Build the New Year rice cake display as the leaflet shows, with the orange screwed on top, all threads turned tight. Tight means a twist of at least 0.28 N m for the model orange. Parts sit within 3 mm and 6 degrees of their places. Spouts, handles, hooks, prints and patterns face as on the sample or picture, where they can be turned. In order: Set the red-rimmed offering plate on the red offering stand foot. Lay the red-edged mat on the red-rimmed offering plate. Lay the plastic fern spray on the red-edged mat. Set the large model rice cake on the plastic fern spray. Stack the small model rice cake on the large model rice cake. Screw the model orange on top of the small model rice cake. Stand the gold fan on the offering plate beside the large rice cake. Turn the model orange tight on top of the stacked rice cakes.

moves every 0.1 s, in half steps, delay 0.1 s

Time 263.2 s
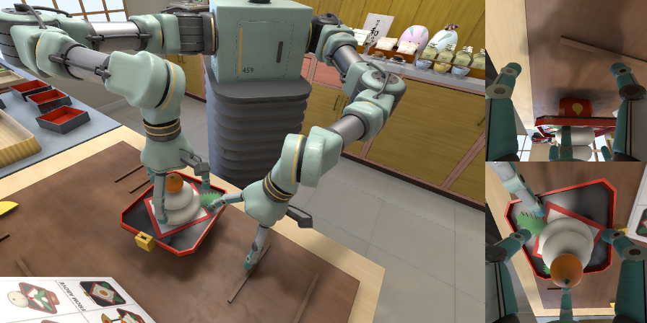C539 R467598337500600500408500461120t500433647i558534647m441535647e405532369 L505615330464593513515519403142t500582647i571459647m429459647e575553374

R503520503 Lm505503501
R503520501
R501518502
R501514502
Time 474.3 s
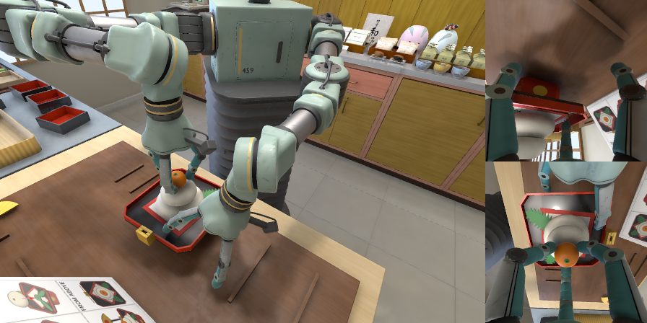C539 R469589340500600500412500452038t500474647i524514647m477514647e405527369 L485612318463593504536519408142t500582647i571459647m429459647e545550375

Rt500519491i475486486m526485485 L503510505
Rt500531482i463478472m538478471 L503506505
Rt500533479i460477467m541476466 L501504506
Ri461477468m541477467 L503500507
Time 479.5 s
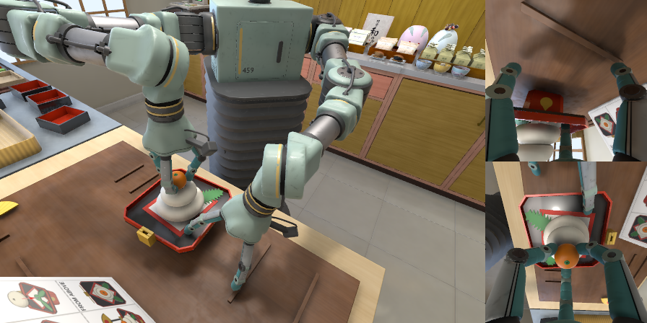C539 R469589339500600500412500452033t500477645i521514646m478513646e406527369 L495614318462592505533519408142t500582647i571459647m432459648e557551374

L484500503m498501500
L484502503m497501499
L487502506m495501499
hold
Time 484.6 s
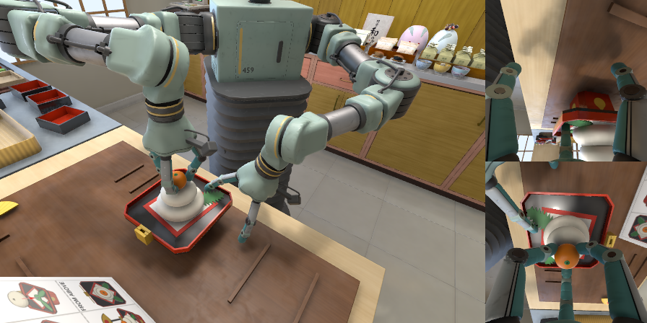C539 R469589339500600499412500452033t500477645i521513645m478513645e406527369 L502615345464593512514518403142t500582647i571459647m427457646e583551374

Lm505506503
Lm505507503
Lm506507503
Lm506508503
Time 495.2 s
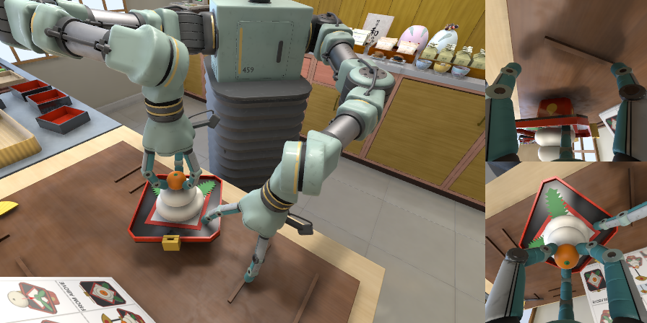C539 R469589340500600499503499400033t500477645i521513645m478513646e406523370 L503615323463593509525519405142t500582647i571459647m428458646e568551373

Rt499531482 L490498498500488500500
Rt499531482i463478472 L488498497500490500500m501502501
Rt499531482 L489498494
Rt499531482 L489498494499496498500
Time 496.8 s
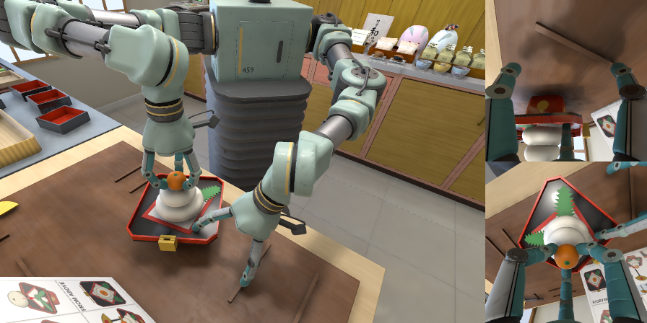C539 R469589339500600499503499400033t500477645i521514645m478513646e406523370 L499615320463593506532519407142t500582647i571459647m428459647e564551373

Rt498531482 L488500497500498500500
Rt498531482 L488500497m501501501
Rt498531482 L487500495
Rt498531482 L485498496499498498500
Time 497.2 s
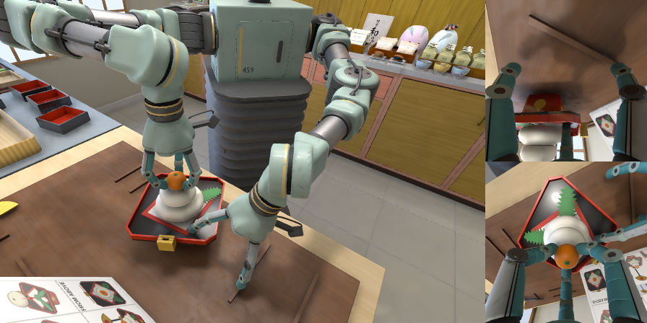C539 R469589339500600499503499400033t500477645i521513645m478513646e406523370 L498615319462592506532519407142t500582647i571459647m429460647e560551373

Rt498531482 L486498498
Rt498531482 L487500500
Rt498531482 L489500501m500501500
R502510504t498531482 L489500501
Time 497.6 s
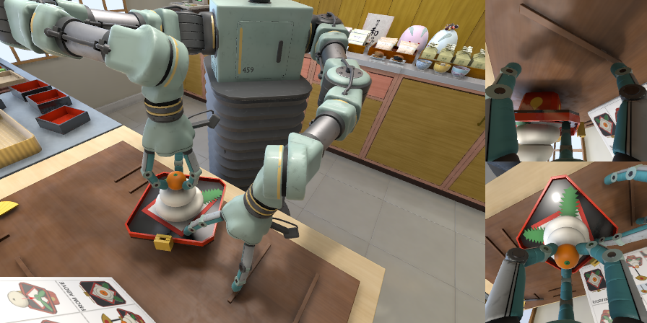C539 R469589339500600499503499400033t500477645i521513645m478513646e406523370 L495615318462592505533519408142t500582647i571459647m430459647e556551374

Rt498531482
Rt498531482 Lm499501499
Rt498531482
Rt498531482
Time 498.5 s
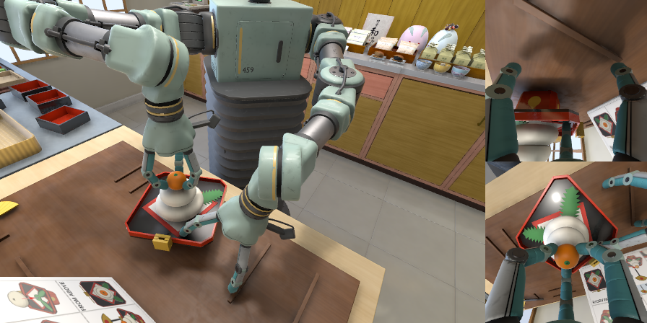C539 R469589339500600499503499400033t500477645i521513645m478513646e406523370 L494615318462593505533519408142t500582647i571459647m429460646e553551374

Rt498531482 L488500503
Rt498531482 L486500504499498498500
Rt498531482 L485500505
Rt498531482 L485500505
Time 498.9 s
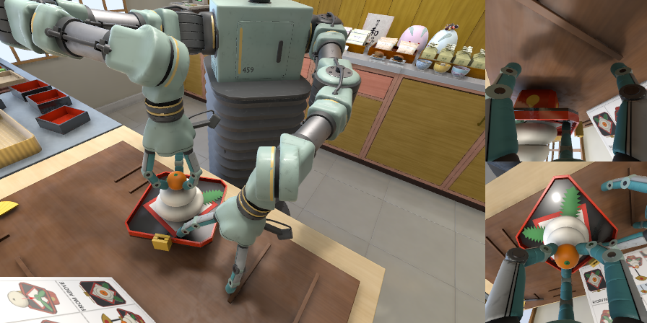C539 R469589339500600499503499400033t500477645i521513645m478513646e406523370 L492615317462592505534519408142t500582647i571459647m429459647e551551375

Rt498531482m541477468 L485498505m501500500
Rt498531482 L485498505
Rt498531482 L485500505499498498500
Rt498531482i464478473 L487500506
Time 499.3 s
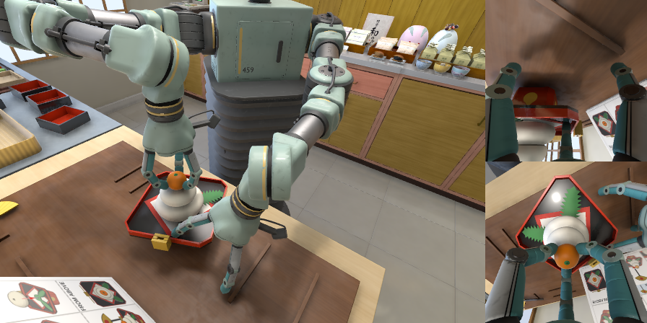C539 R469589339500600499503499400033t500477645i521513645m478513646e406523370 L490615317462592505535519408142t500582647i571459647m429459647e547551375

Rt498531482
Rt498531482
Rt498531482
Rt498531482
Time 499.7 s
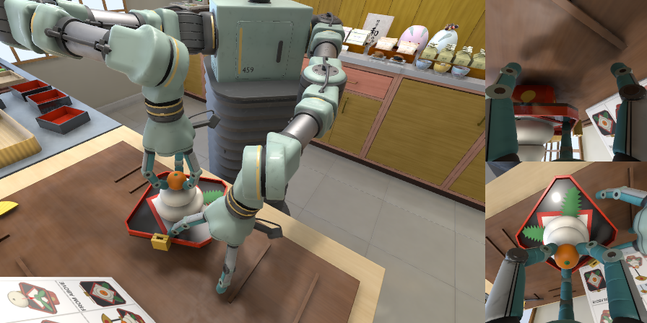C539 R469589339500600499503499400033t500477645i521513645m478513646e406523370 L488615317462592504535519408142t500582647i571459647m429459646e545551376

Rt498531482 Lm501500500
Rt498531482
Rt498531482 L499498507m502500500
Rt498531482 L496498511500498500500
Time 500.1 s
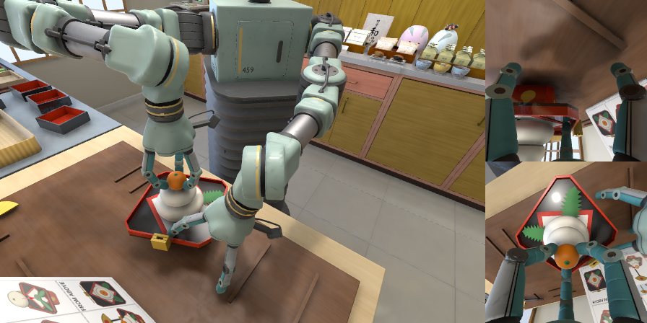C539 R469589339500600499503499400033t500477645i521513645m478513646e406523370 L488615317462593504535519408142t500582647i571459647m428459646e545551376

R499510503t498531482 L490498511m502499501
Rt498531482 L487498510
Rt498531482m541476467 L485500511
Rt498531482 L485500511499500498500
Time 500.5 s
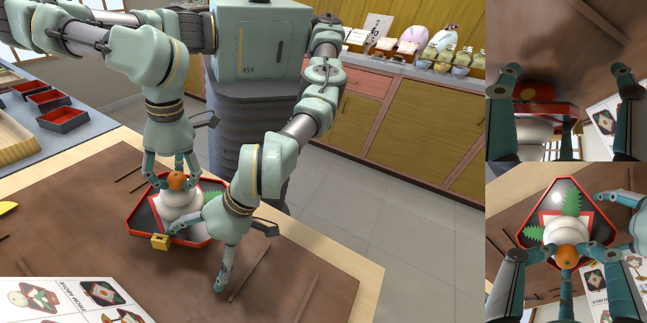C539 R469589339500600500503500400033t500477645i521513645m478513646e406523370 L486615318462592504536519409142t500582647i571459647m429460647e545551376

Rt498531482 L488500512e485512505
Rt498531482m540477468 L490498511
Rt498531482i464479474
Rt498531482 Lm503498501
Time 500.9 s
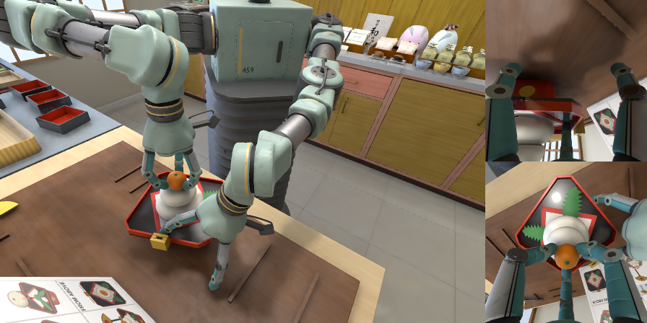C539 R469589339500600500503500400033t500477645i521513645m478513646e406523370 L484615319462592504537519409142t500582647i571459647m428460646e543552376

Rt498531482
Rt498531482 L501500506
Rt498531482m541476468
Rt498531482 Lm504498501
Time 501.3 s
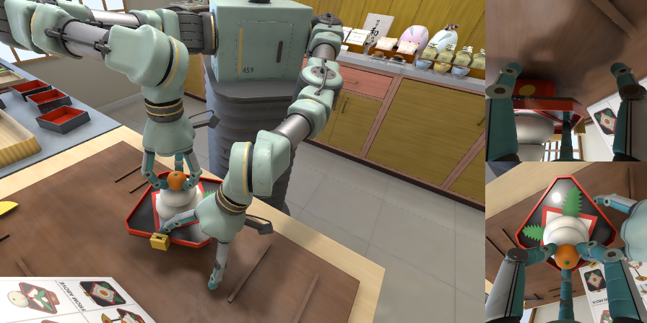C539 R469589339500600500503500400033t500477645i521513645m478513645e406523370 L483615319462592504537519409142t500582647i571459647m428459647e543553376

Rt498531482m540477469
Rt498531482 L506498504
R499506503t498531482m540476468 L512494501m505498501
Rt498531482m541476468 L526490499499504498500
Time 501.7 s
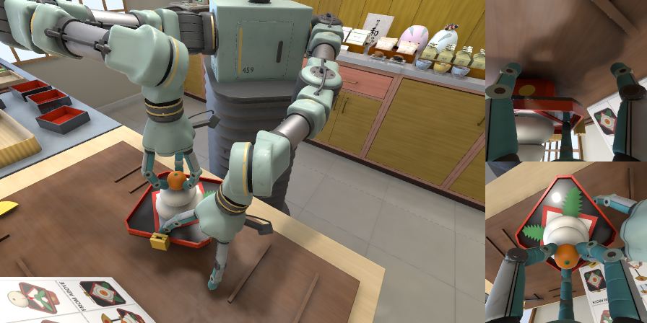C539 R469589339500600500503500400033t500477645i521513645m479513646e406523370 L483615319462592504537519409142t500582647i571459647m428459646e543553377

Rt498531482 L545484497
Rt498531482 L564482501499508498500
Rt498531482 L580482511500510500500m499501500
Rt498531482 L584486525500516500500m497502499
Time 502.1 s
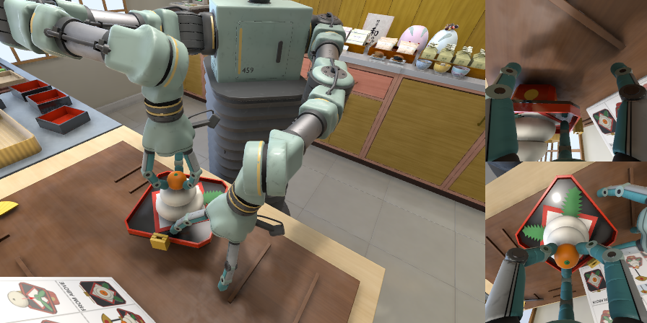C539 R469589339500600500503500400033t500477645i521513645m479513646e406523370 L490613318463593504534518408142t500582647i571459647m432457647e548552375

Rt498531482m540476468 L581492537500524500500
Rt498531482 L569496550500528500500
Rt498531482 L554500559502530499500
Rt498531482 L538502562502524499500
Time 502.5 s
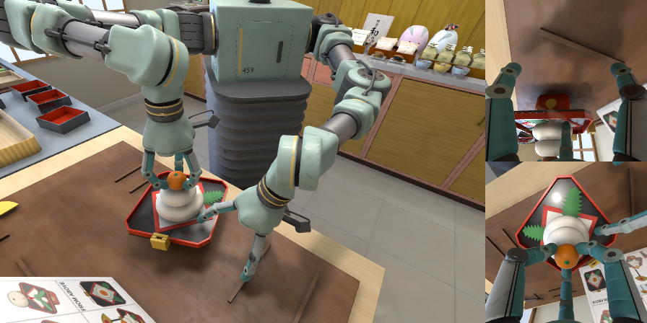C539 R469589339500600500503500400033t500477645i521513645m479513646e406523370 L503612323464593509523518404142t500582647i571459647m429459646e566551373

Rt498531482 L524506557
Rt498531482 L514506544
Rt498531482
Rt498531482i464480474
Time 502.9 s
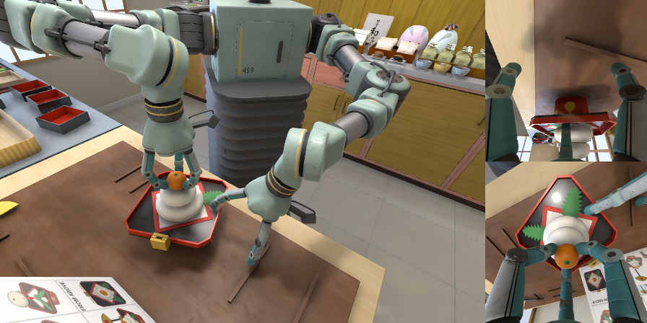C539 R469589339500600500503500400033t500477645i521513645m479513646e406523370 L507613332465593512515518403142t500582647i571459647m429459646e577552374

Rt498531482
Rt498531482 L502496504
Rt498531482
Rt498531482
Rt498531482 L501498502
Rt498531482 L501502502
Rt498531482 L501506502
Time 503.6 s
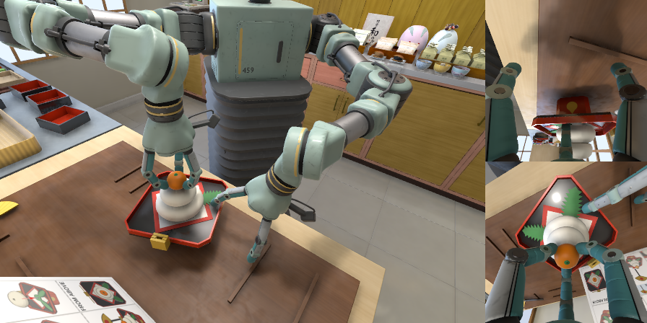C539 R469589339500600500503500400033t500477645i521513645m479513646e406523370 L507613332465593513515519403142t500582647i571459647m429459646e578552374

Rt498531482 L501508502
Rt498531482 L502506504
Rt498531482 L501502506
Rt498531482 L501500511
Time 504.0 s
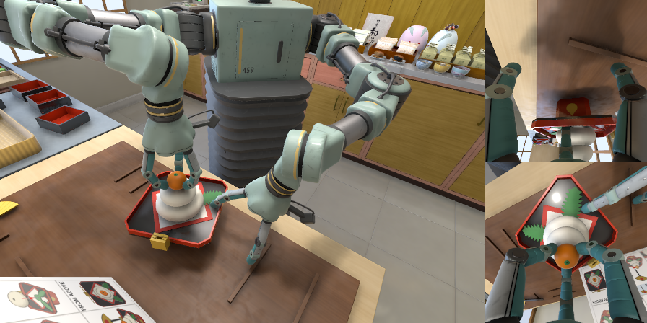C539 R469589339500600500503500400033t500477645i521513645m479513646e406523370 L507615332465593513515519403142t500582647i571459647m429459646e578553374

Rt498531482 L500500515
Rt498531482 L501500517
Rt498531482 L499498518m501499501
Rt498531482 L500498515
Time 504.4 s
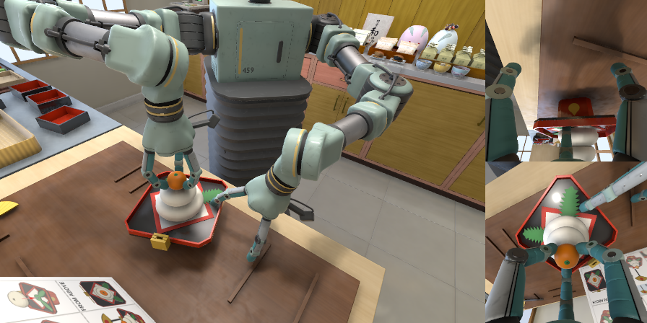C539 R469589339500600500503500400033t500477645i521513645m479513646e406523370 L507615334465593513515519403142t500582647i571459647m428459646e579554374

Rt498531482 L500498513
Rt498531482 L500498509
Rt498531482 Lm502500501
Rt498531482 L500498504
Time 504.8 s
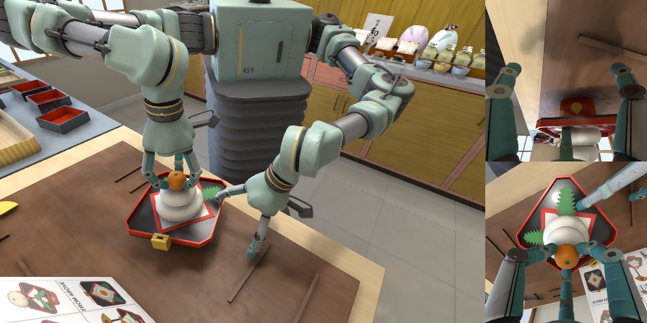C539 R469589340500600500503500400033t500477645i521513645m479513646e406523370 L506615336465593513515519403142t500582647i571459647m428459647e581554374

Rt498531482m540475468
Rt498531482
Rt498531482 Lm502499500
Rt498531482
R501508502500506500500t498531482 L501494502
R501508502500518500500t498531482i464481475 L503486501m502500500
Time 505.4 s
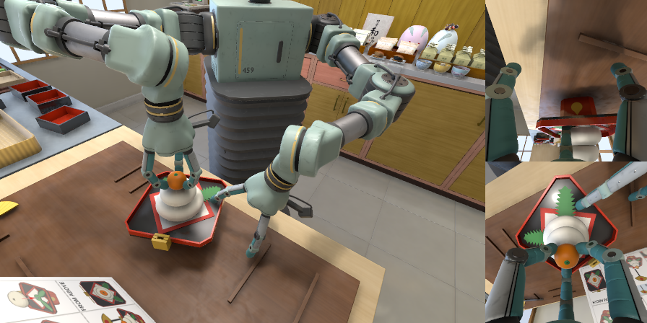C539 R469589339500600500503500400033t500477645i521513645m479513646e406523370 L506615336465593513515519403142t500582647i571459647m429459647e581554374

R501508502500534500500t498531482 L507476501
R499508503501550502500t498531482 L518468505
R499508503501564502500t498531482 L535468513m499500500
R499508503500574500500t498531482 L548476522m498500500
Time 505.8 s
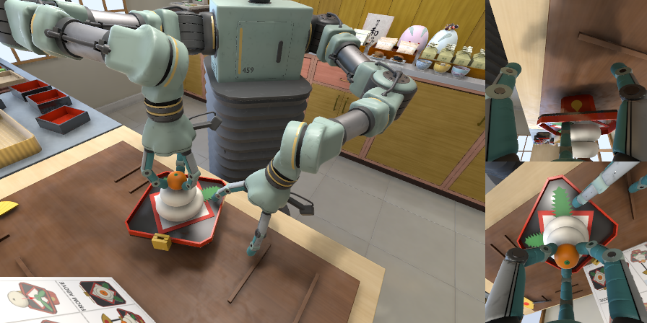C539 R469589339500600499489499401033t500477645i521513645m479513646e406524370 L507612336465593512514518403142t500582647i571459647m431459647e581552374

R499508503500580500500t498531482 L553492528
R499508503500584500500t498531482 L547508529
R499508503502584499500t498531482 L533520524
R499508503502584499500t498531482 L519528518
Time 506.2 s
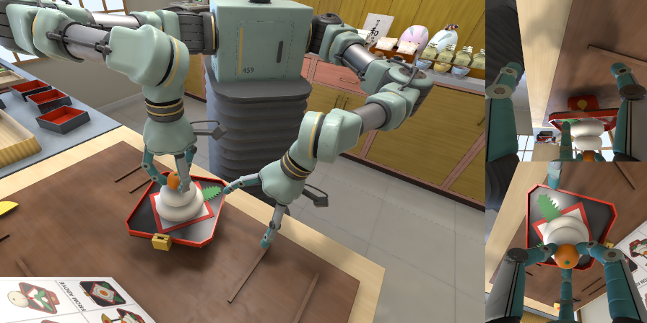C539 R469589339500600499450499414033t500477645i521513645m479514646e406525369 L515610340465593512515518403142t500582647i571459647m429459647e590551376

R499508503500582500500t498531482m539475469 L505528511
R499508503500580500500t498531482m540475468 L494524507
R499508503500570500500t498531482m540474467 L489514505
R499508503500560500500t498531482m539475468 L488506503
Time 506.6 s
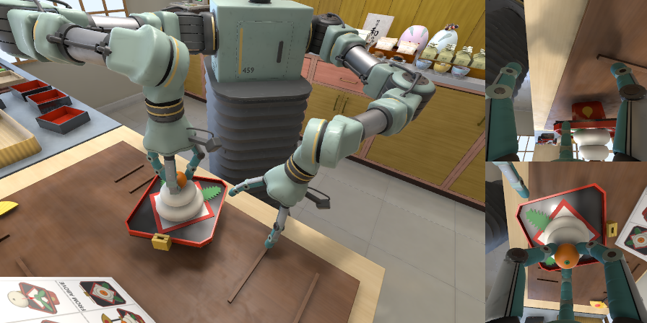C539 R469589339500600499417500444033t500477645i522513645m479514645e405527369 L517615342465593512515519403142t500582647i571459647m429459647e593554377

R499506503500542500500t498531482 L491500504
R499506503501526502500t498531482
Rt498531482
Rt498531482i463482475
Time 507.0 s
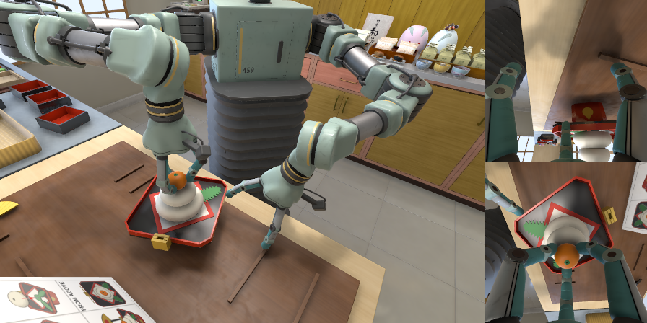C539 R469589339500600499405500468033t500477645i522513645m479514645e405529369 L515615342465593512515519403142t500582647i571459647m430459647e592555377

Rt498531482 Lm499500499
Rt498531482m539475469
Rt498531482
Rt498531482 L499498507m498499499
Rt498531482 L496498511
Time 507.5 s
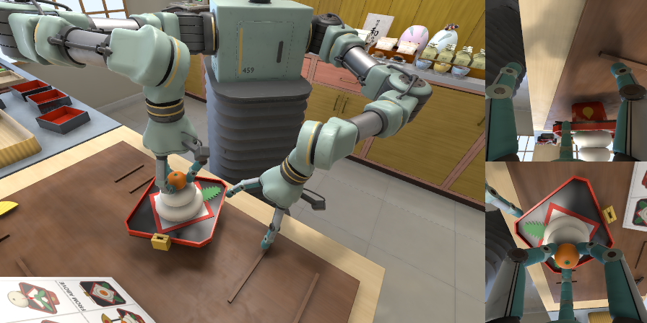C539 R469589339500600499405500470033t500477645i521513645m479514645e406528369 L515615342465593513515519403142t500582647i571459647m430460647e592555377

Rt498530482 L495498513m498498499
R499506503t498530482 L495498513
Rt498530482 L496498511
Rt498530482 Lm497496498
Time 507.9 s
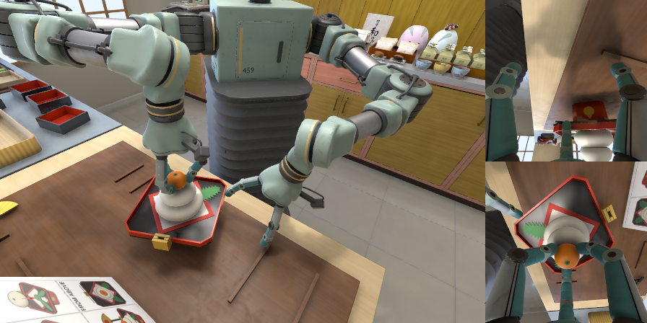C539 R469589339500600499405499470033t500477645i521513645m479514645e405528369 L514615343465593512515519403142t500582647i571459647m430461647e592555377

Rt498530482
Rt498530482 Lm497495498
Rt498530482 Lm496495498
Rt498530482
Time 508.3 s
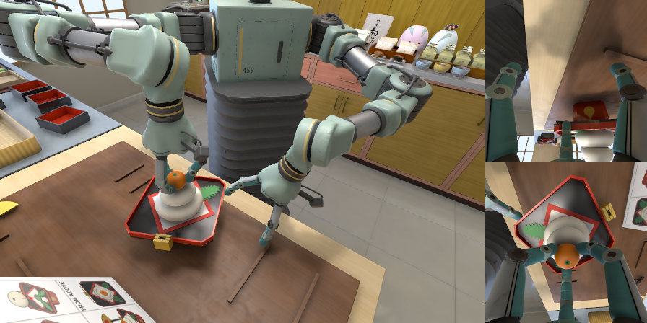C539 R469589339500600499405499470033t500477645i521513645m479514645e405528369 L514615344465593513515519403142t500582647i571459647m430460647e592555377

R501506502502492499500t498530482m539474469 L503492503
R501506502502476499500t498530482 L509482500
R501506502500452500500t498530482 L510470493m496497498
R500506504500426500500t498530482 L506462480m496498498
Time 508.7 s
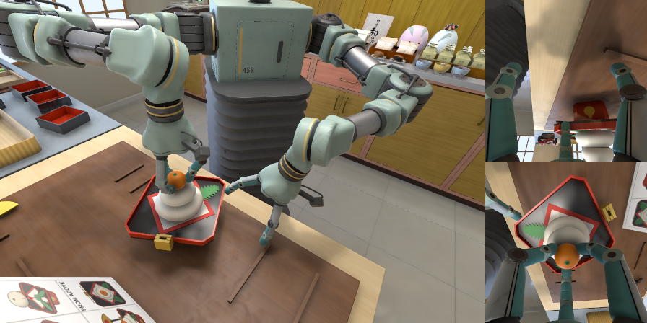C539 R469589339500600500406500466033t500477645i521514645m478513646e405528369 L514615344465593513515519403142t500582647i571459647m429458646e592554377

R500506504500404500500t498530482i465480475m540476469 L492464464500498500500m500501500
R500506504500388500500t498530483i467477475m542479469 L473474446500494500500m502503501
R500506504501378502500t498530483 L460490433500490500500
R500506504501374502500t498530482i468476475 L452502425500488500500m502502501
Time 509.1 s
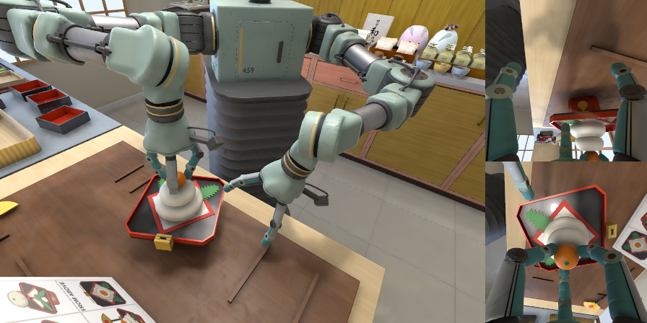C539 R469589339500600500431500428033t500477645i518516645m476510646e405527369 L514610339465593512515519403142t500582647i571459647m427457645e589551376

R500506504501382502500t498530482m543480469 L456514428498490501500
R499506503500398500500t498530483 L462522441
R499506503500424500500t498530483i468476475 L473526460498496501500
Rt498530482 L485524478
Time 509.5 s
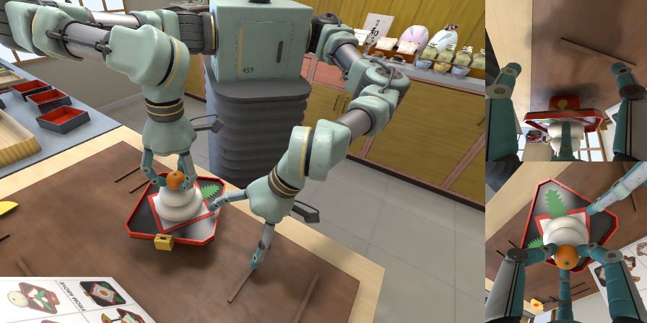C539 R469589340500600499488499401033t500477645i519516645m476511646e406524370 L506611327464593511521519404142t500582647i571459647m429459646e574551373

Rt498530482 L497518493
Rt498530482i467476474m543480468 L503510501498502501500
Rt498531482 L505504506498506501500
Rt498531482i467475474 L506500508500508500500
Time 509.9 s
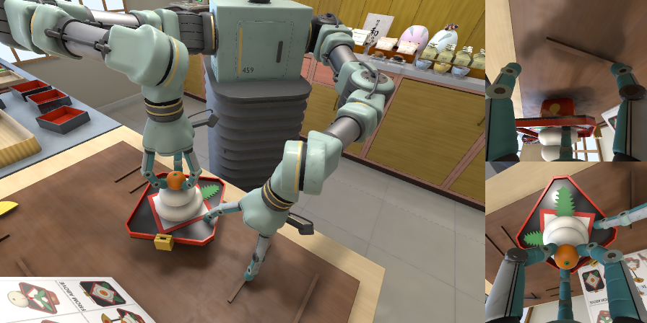C539 R469589340500600499507499400033t500477645i519515645m477511646e406523370 L504615324464593510521519404142t500582647i571459647m429459646e569553373

Rt498531482m543480469 L507498510500510500500
Rt498531483 L507498510500510500500
Rt498531482m542479468 L505498511m502500501
Rt498531482m543477465 L506498513
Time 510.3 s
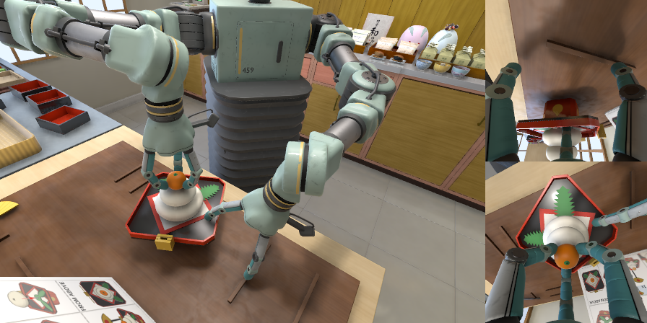C539 R469589340500600499507499400033t500477645i521513645m478513646e406523370 L505615325464592512516519403142t500582647i571459647m427459646e570553373

Rt498531482i465478474 L507498515499502498500m503499501
Rt498531482m541476466 L507498515m503499501
Rt498531482i464479474m540476467
Rt498531482i463480474m540475466
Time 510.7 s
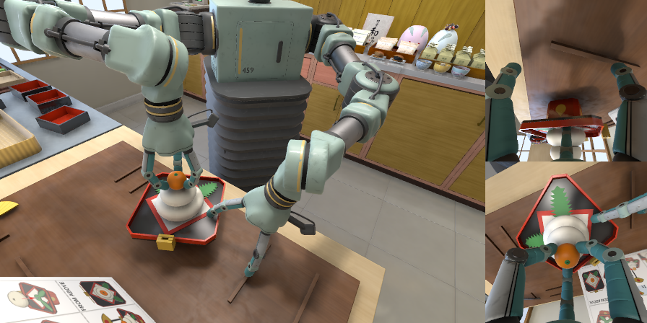C539 R469589340500600499507499400033t500477645i523512645m480514645e406523370 L505615326464593512515519403142t500582647i571459647m428459646e572553373

Rt498530482
Rt498530482 Lm503499501
Rt498531482
Rt498531482i463481474
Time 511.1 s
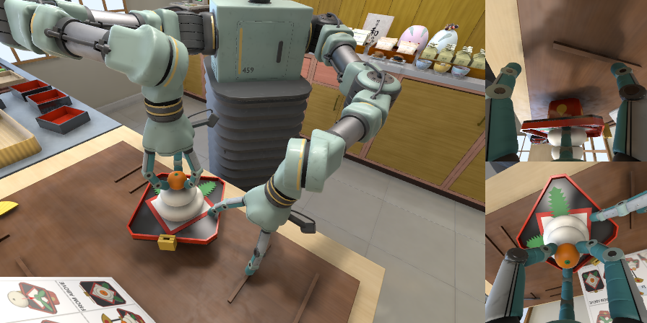C539 R469589340500600499507499400033t500477645i523512645m480514645e406523370 L506615327464593512515519403142t500582647i571459647m428459646e572553373

Rt498531482 Lm503500501
Rt498530483i462481474m539474467 L503500507
Rt498530483 L505498511m503501501
Rt498530482 L508490516
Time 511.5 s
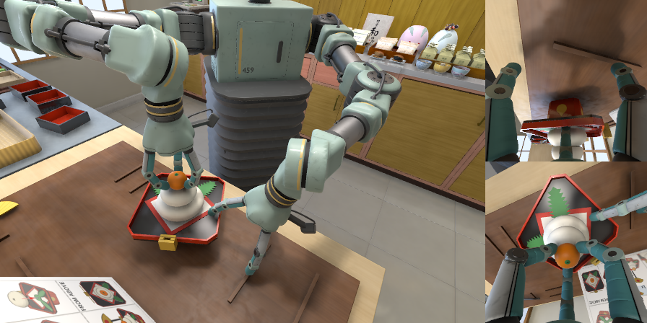C539 R469589340500600499508499400033t500477645i523512645m480515645e406523370 L506615327464593512515519403142t500582647i571459647m429458646e572553373

Rt498531483 L506482522
Rt498531483i462482474 L502476543
Rt498530482 L497474565m501500501
Rt498530482m538474467 L486482584m498500500
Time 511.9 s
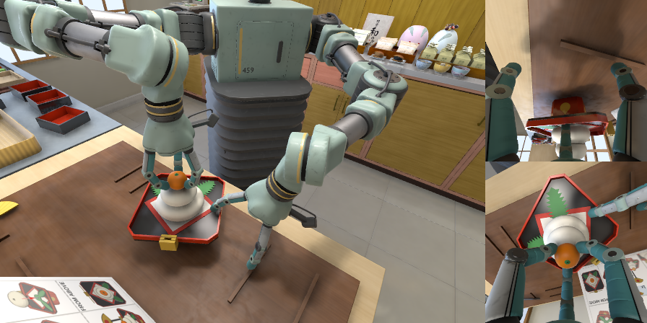C539 R469589340500600499508499400033t500477645i523512645m480514645e406523370 L506613330465593512515518403142t500582647i571459647m431459647e576552374

Rt498530483 L471488590m498500499
Rt498530482m538474468 L452496586
Rt498530482i462482474m538474469 L440502576
Rt498530483 L440508556
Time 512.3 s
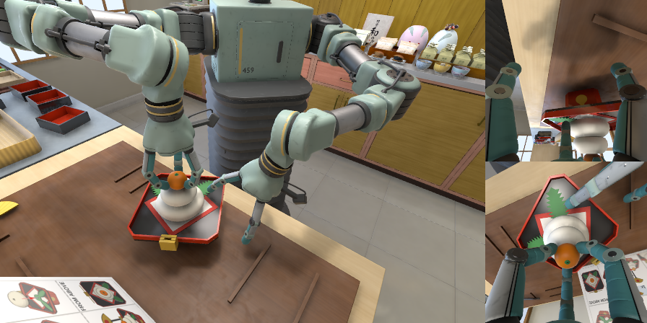C539 R469589340500600499508499400033t500477645i523512645m480514645e406523370 L503611343465593512515518403142t500582647i571459647m430459647e583552375

Rt498530482m538474468 L447512538
Rt498530482 L465514520
Rt498530482 L481514511
Rt498530482 L494510505
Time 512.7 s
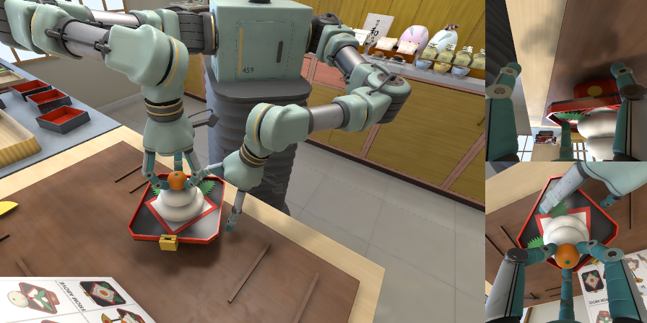C539 R469589340500600499508499400033t500477645i523513645m480514645e406523370 L494613351465593512515518403142t500582647i571459647m429459646e578554374

Rt498530482i462483474m538473468
Rt498530483m537473469
Rt498530482
Rt498530482
